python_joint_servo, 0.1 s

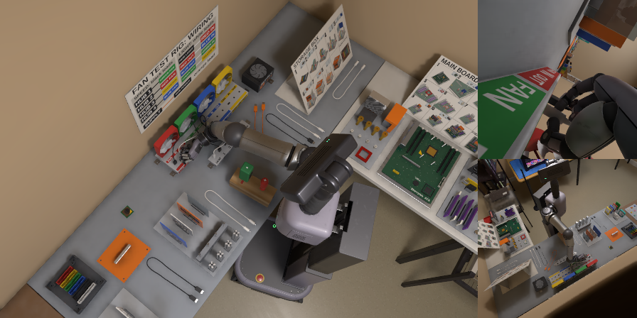R joints 90 6 -22 71 -61 82 -44, 586 -181 842, 88 21 -43, -21 98 6, 2, tips 14 31 89, 15 54 92, 5 38 53, -8 36 47. Torso joints 827. Base. Camera 221 376 2443, 7 -36 -93, -95 -30 5
arm.servo_j([1.568, 0.101, -0.390, 1.245, -1.066, 1.435, -0.766])
arm.gripper.move(0.002)
arm.move_thumb(0.014, 0.031, 0.089)
arm.move_index(0.015, 0.054, 0.092)
arm.move_middle(0.005, 0.038, 0.053)
arm.move_ring(-0.008, 0.036, 0.047)
torso.move(0.827)
base.move(0.000, 0.000, 0.000)

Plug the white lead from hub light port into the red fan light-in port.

arm.servo_j([1.649, 0.040, -0.448, 1.293, -1.145, 1.348, -0.585])
arm.gripper.move(0.006)
arm.move_thumb(0.013, 0.027, 0.089)
arm.move_index(0.014, 0.056, 0.092)
